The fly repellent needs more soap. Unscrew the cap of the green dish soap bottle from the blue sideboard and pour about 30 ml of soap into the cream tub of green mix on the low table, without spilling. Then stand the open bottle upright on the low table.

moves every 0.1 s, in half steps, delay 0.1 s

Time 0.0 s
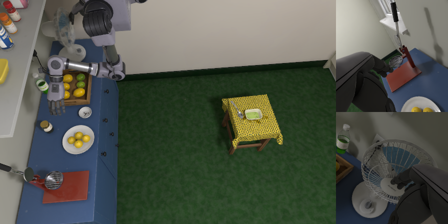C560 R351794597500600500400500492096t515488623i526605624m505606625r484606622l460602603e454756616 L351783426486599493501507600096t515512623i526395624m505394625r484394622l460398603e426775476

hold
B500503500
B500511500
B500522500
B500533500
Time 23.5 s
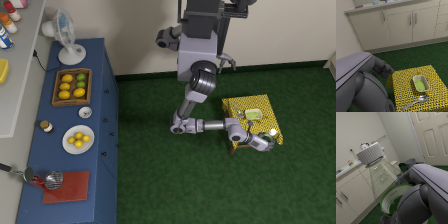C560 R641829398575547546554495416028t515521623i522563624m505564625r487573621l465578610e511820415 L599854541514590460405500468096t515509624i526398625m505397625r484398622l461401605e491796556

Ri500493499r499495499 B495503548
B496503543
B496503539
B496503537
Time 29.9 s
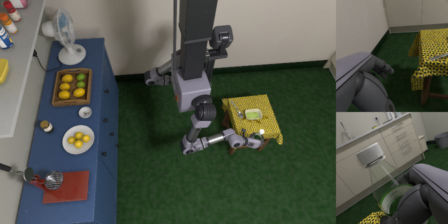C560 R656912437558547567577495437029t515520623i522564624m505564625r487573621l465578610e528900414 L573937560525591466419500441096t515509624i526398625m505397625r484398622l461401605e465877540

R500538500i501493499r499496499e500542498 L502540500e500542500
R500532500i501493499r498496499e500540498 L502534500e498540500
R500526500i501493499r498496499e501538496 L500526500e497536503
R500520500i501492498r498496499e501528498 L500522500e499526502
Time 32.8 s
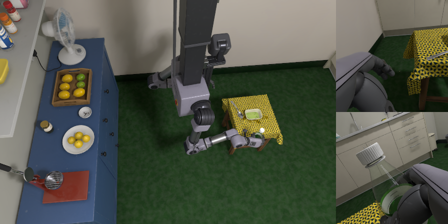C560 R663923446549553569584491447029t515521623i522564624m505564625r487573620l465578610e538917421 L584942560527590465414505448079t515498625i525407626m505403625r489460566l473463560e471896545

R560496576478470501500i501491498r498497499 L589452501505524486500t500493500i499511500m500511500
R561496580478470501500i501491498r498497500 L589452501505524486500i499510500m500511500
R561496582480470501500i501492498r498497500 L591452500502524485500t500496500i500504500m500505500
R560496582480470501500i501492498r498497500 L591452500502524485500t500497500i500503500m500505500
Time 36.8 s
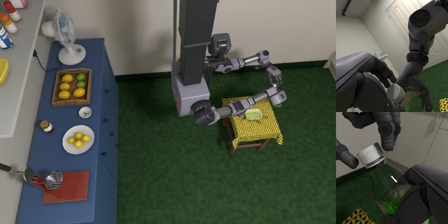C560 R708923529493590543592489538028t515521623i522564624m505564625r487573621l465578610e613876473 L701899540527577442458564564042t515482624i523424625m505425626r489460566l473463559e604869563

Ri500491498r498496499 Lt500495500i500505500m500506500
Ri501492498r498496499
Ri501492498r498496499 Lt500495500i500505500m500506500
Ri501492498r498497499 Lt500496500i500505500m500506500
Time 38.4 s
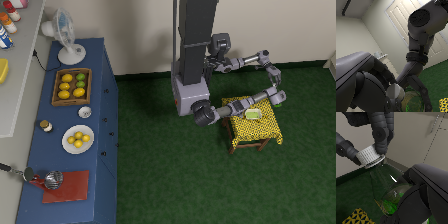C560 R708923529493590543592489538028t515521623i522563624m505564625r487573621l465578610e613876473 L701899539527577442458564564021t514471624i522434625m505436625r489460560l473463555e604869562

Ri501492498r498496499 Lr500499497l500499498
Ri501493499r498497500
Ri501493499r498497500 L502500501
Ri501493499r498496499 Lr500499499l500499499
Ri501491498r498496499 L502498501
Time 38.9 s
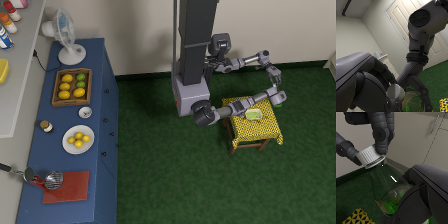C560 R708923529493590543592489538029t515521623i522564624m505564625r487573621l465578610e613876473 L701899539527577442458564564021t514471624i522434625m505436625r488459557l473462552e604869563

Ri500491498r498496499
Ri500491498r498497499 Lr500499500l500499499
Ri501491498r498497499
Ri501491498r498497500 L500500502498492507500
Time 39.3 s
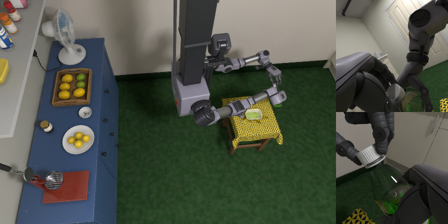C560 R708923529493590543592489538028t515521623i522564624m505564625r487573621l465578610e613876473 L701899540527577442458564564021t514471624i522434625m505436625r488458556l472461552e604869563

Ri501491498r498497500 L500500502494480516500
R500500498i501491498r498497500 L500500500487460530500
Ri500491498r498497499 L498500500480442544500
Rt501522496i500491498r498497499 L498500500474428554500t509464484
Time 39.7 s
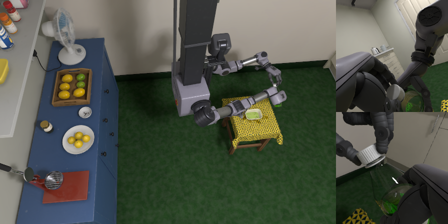C560 R708923529493590543592489538028t515521623i522564624m505564624r487573621l465578610e613875473 L702899540527577442441561554021t512472624i522435625m505436625r488457556l472460551e599879560

Ri500491498r498497499 L500498500473424556500
Ri500491497r498497500 L502498500473422556500t510466486i499517494m500518492
Ri500491497r498497500 L502498500473422558500t508465485
Rt501522495i501492498r498497500 L502498500473422558500t506463484i498519493m500518492
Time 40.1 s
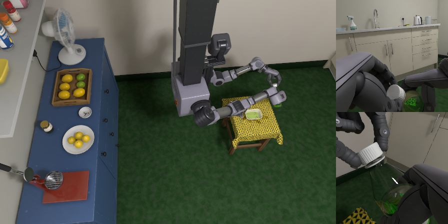C560 R707923529493590542592489538028t515520623i522563624m505564624r487573621l465578610e613876473 L701899540527577442405532499021t515472624i522435625m505437625r488457556l472460551e591892546

Ri501493499r498496499 L502498500474422560500m500517492
Ri501493499r498496499 L502496500472422563500t504463483m500516492
Ri501492498r498496499 L502496500474424560500
Ri500491498r498497499 L504496499476424560500
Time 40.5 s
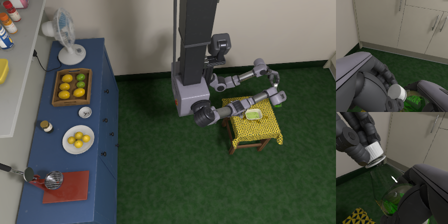C560 R708923529493590543592489538028t515521623i522564624m505564624r487573621l465578610e613876473 L701899540527576441420484443021t517473624i522434625m505438625r488457556l472460551e594888533

Rt501521496i501492498r498497499 L504496499474422560500
Ri501492498r498497499 L502496500477430555500
Ri500492498r498497500 L502496500482444544500
Ri501492498r498497500 L500496502487464530500t501480494i499510497m500508497
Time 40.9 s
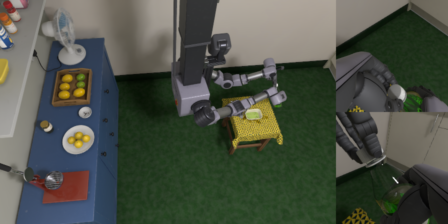C560 R708923529493590543592490538028t515521623i522563624m505564624r487573620l465578610e613875473 L701899539528576442475447419021t517472624i522434625m505438625r488457556l472460551e604873531

Ri501492499r498497500 L499498502493486514500t500501500i500501500m500501500
Ri501492499r498497499 Li500499500m500499500
Ri501492498r498496499 L500500500500500502500t501500500
Ri500491498r498497499 L502498500t501499500i500499500
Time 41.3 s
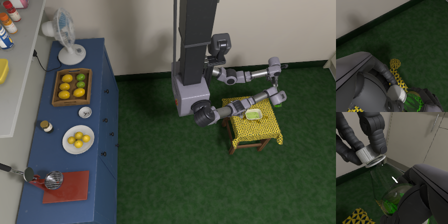C560 R708923529493590543592490538028t515521623i522564624m505564624r487573621l465578610e613876473 L701898540528576442496440420025t516475624i522433625m505437626r488457556l472460551e608866532

Ri500491498r498497500 Lt501500500i500499500m500499500
Ri501492498r498497500 Lt501503499i500495500m500495499
Ri501491498r498497499 Lt500507499i501492500m500489499r500502504l500501504
Ri501492498r498496499 Lt499506500m500488499r500503506
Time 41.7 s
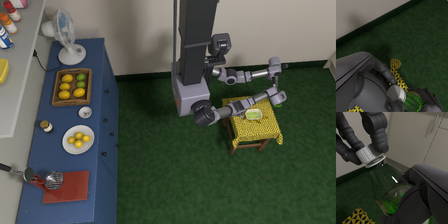C560 R708923529493590543592489538028t515521623i522563624m505564624r487573621l465578610e613876473 L701898540527577442497441420028t517476624i522431625m505434625r488457556l472460551e608865532

Ri501492499r498496499 Lt498503500i500497500m500493500r500503507l500501504
Ri501492499r498496499 Lm500499501r500501506l500501504
Ri501492498r498496499 Li500501500l500501504
Ri500491498r498497499 L500500500502510493500
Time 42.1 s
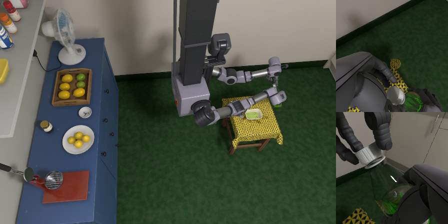C560 R708923529493590543592489538028t514521623i522564624m505564624r487573621l465578610e613876473 L701898540527577442496441420042t515482624i523425625m505424625r489460564l473461556e608865533

Ri501491498r498497500 L500500500509526479500m500501500r500500501
Rt503522496i501493498r498497500 L500502500516546465500l500500501
Ri501492498r498497500 L500502498521562453500
Ri501492498r498496499 L500502500526572446500
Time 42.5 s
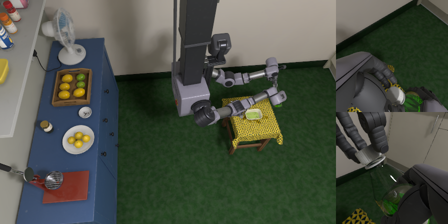C560 R708923529493590543592489538028t514521623i522563624m505564624r487573621l465578610e613876473 L701898540527577442472448419041t515481624i523426625m505426626r489460566l473462559e604873531

Ri501493499r498496499 L500500502527574444500
Ri501493498r498496499 L501500504527576442500
Ri501492498r498497499 L502500501525576442500
Ri501492498r498497499 L502500501525576442500
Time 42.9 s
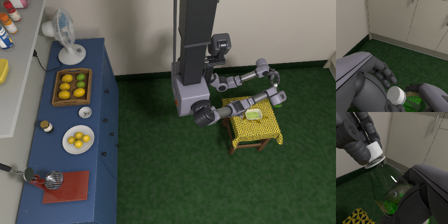C560 R708923529493590543592489538028t514521623i522563624m505564624r487573621l465578610e613876473 L701898540527577442418486444041t515481624i523426625m505426626r489460566l473462559e595887533

Ri501493499r498497500 L500500500524576440500
Ri501493499r498497500 L500500500526576440500
Ri501492498r498497500 L500500502527576442500
Ri501492498r498496499 L502498501525576442500
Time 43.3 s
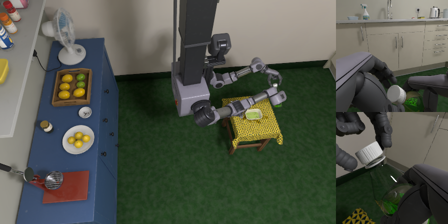C560 R708923529493590543592489538028t514521623i522564624m505564625r487573621l465578610e613876473 L701899539527577443405533499041t515481624i523426625m505426626r489460566l473462559e591892546

Ri501492498r498496499 L502498501523576445500
Ri501493498r498496499 L503498503522568449500t500498501i500502500m500502500
Ri501493498r498497499 L501496504519556458500t500497500m500503499
Ri501493499r498497499 L500496500512538472500t501486498i499508499m500508498r500499498l500500498
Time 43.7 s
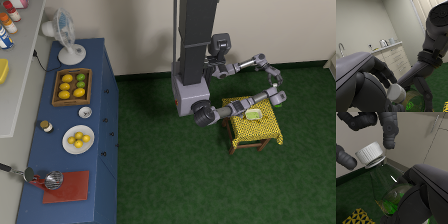C560 R708923529493590543592489538028t514521623i522563624m505564624r487573621l465578610e613876473 L702899540528577443440561553040t515481624i523426625m505426625r489460566l473462559e598880560

Ri501493499r498497499 Lt500498500i500501500m500501500r500500501l500501500
Ri501493499r498497500 Lr500500501l500500501
Ri501492498r498497500 L498500499t499505501
Ri501492498r498497500 Lt500502500i500504500m500503500
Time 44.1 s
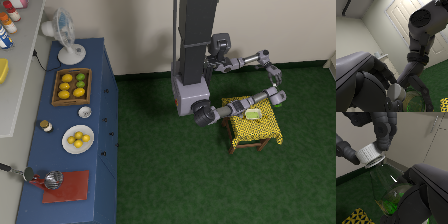C560 R708923529493590543592489538028t514521623i522564624m505564625r487573620l465578610e613876473 L702898540528577442458564564031t515476624i523429625m505429625r489460566l473463559e604869563

Ri501492498r498496499 L500500500500502500500m500505500
Ri501492498r498496499 Li500505500m500505500
Ri501492499r498496499 Li500505500m500505500
Ri501493499r498497499 Li500505500m500505500
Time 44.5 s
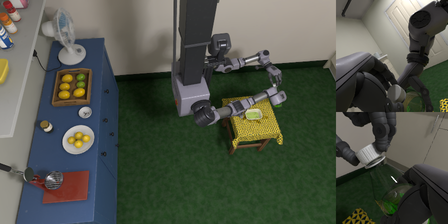C560 R708923529493590543592489538028t514521623i522563624m505564624r487573621l465578610e613876473 L701898540527577442458564565030t515478624i522433625m505433625r489460566l473462560e604869563

Ri501492498r498497500 Li500500499m500505500
Ri500491498r498497500 Li500499499m500505500
Ri501492498r498497500 Li500502500m500501500
Rt503522495i501492498r498496499 Lt501486497i499509498m500506497r500500498l500500498
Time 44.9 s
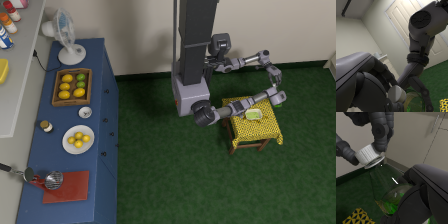C560 R708923529493590543592489538028t514521623i522563624m505564624r487573621l465578610e613876473 L701898540527577442458564565027t515478624i522434625m505438626r489460566l473462560e604869563

Ri501492498r498496499 Lt502477494i499513497m500510495r500500497
Ri501492498r498496499 L500500502496490507500t501481495i499511497m500509496l500500497
Ri501493499r498497499 L502500501491472521500t502479494i499513496m500510495r500500497
Ri501493499r498497500 L500502500484454535500t503475492i499515495m500512494r500500497l500500498
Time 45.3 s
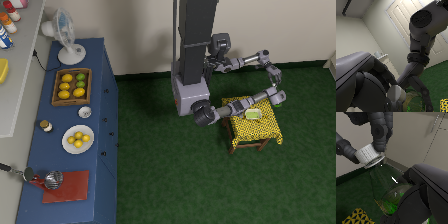C560 R708923529493590543592489538028t515521623i522563624m505564624r487573621l465578610e613876473 L701898540527576442455564563022t515475624i522436625m505439625r489460564l473462558e603871562

Ri501492498r498497500 L498502499479438547500t504472490i499517494m500514493l500500498
Ri500491498r498497500 L498500499475426556500t504468488i498519493m500515493r500500497l500500498
Ri500491498r498496499 L500498498473424556500t505465486i498521492m500517492l500500498
Rt503521496i501492498r498496499 L502498500473422556500r500499497l500499498
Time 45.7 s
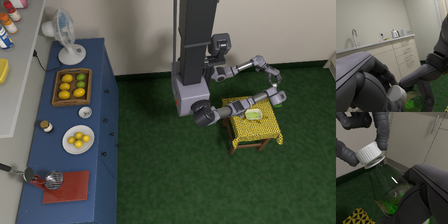C560 R707923529493590543592489538028t515521623i522563624m505564624r487573621l465578610e613876473 L701899540527577442416548526022t514474624i522436625m505439625r489460560l473462555e593889554

Ri501492498r498496499 L502498500473424558500l500499498
Ri501492498r498497499 L502498500473426558500r500499498l500499498
Ri501493499r498497499 L502498500473424558500
Ri501493499r498497499 L502498500476422560500
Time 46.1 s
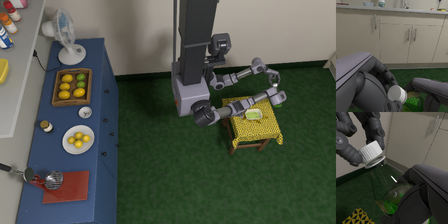C560 R708923529493590543592488538028t515521623i522563624m505564624r487573621l465578610e613876473 L701898540527576441406508467021t514474624i522436625m505439625r488459557l473461553e591891539

Ri501493498r498497500 L502498500476426560500t506465486r500499499l500499499
Ri501492498r498497500 L504498499474424560500
Ri501492498r498497500 L504496499474424560500
Ri501492498r498497499 L502496500478432553500
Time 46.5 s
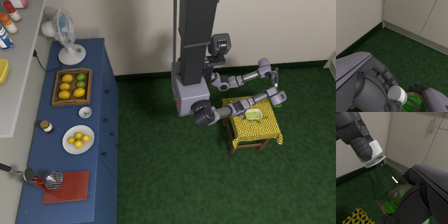C560 R708923529493590543592489538028t515521623i522563624m505564624r487573621l465578610e613876473 L701898540528576441446462425021t514474624i522437625m505440625r488458556l472460551e599881531

Ri501492498r498497499 L500496500482446544500
Rt501522495i501492498r498497499 L499494502489466530500
Ri501493499r498497500 L499492504495486514500
Ri501493499r498497500 L499494504499496504500
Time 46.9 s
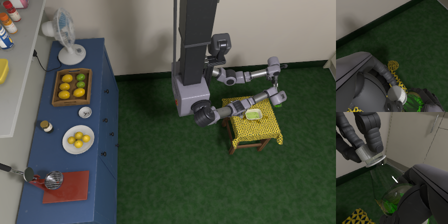C560 R708923529493590543592489538028t516521623i522563624m505564624r487573621l465578610e613876473 L701898540528576442494441420021t514474624i522437625m505440625r488458556l472460551e608866533

Rt501521496i501493499r498497500
Ri501491498r498496499
Ri500491498r498496499
Ri500491498r498496499
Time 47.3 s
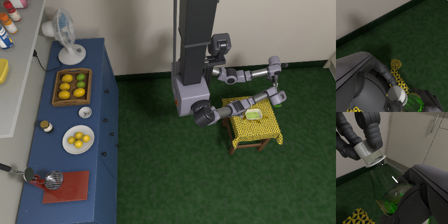C560 R708923529493590543592489538028t516521623i522564624m505564624r487573621l465578610e613876473 L701897541527577442497440420021t514474624i522437625m505440625r488458556l472460551e608865533

Ri501492498r498497499 L499494502
Ri501492498r498497499 L498488507
Ri501492498r498497499 L495482514
Ri501492498r498497499 L492474518
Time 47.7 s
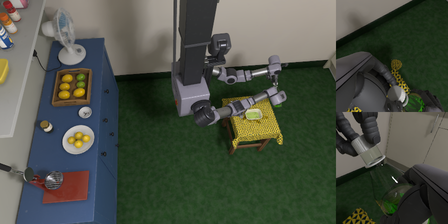C560 R708923529493590543592489538028t515521623i522563624m505564624r487573621l465578610e613876473 L700896542527577442496440420021t515474624i522437625m505440625r488458556l472460551e608865533

R500500498501498496500i501493499r498497500 L489470523t506465485m500515492r500499500
R496504493502496493500i501493499r498497500 L488466528
R493508487504494493500i501493499r498497500 L489472523505514488500
R490508484506492490500i501492498r498496499 L494486510513540470500
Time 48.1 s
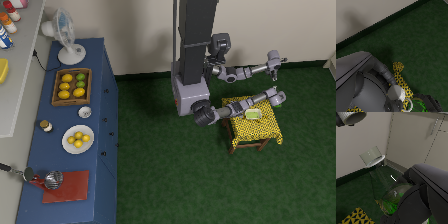C560 R707924528495590544591486540028t515521623i522564624m505564624r487573621l465578610e611878472 L698889547527577442495441419021t516474624i522436625m505440625r488457556l472460551e608865536

R488510478506490490500i501491498r498496499 L498498500520560456500
R486514477507490488500i501492498r498496499 L500502498524568449500
R486514477509490485500i501492498r498497499 L500502500526570446500
R486514479509490487500i501492498r498497499 L500500502525572444500
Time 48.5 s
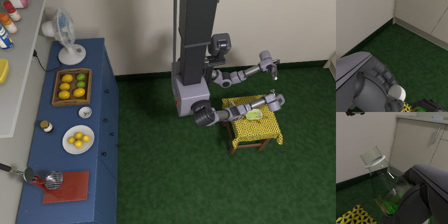C560 R704927524499587549586476545028t515521623i522563624m505564624r487573621l465578610e608886468 L698888547527577442442464426021t517474623i522436625m505440625r488457556l472460551e601878536

R486514479509488487500i501493498r498497499 L500500502525572444500
R488514476509488485500i501493499r498497500 L500500502525572444500
R488514476509488485500i501493499r498497500 L502500500525572444500t503466486i498522491
R488514476509488487500i501493499r498497500 L500500500523572445500
